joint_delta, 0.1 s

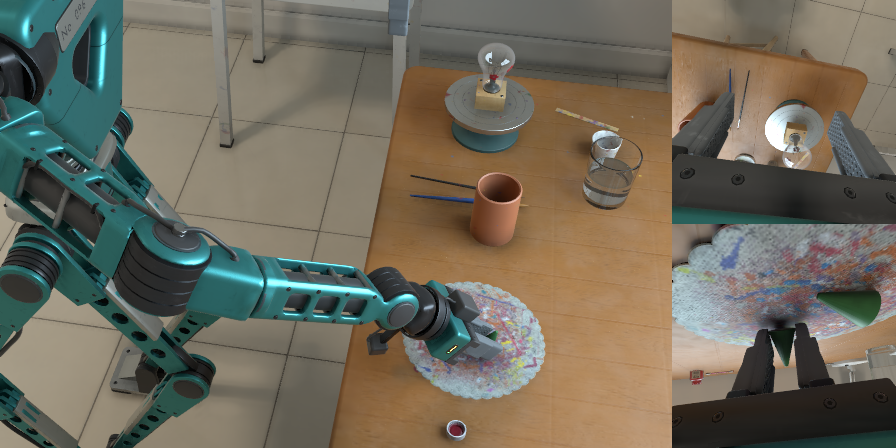R joints 79 31 -113 61 -94 15 -168, 676 -184 22, 63 32 -71, -45 89 0, 24. L joints 105 43 -92 87 -79 98 -135, 497 224 270, 0 0 -100, 0 100 0, 94. Torso joints 134. Camera 598 -942 1039, -12 67 -73, 99 17 0

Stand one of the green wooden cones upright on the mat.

R501500498501495499507516
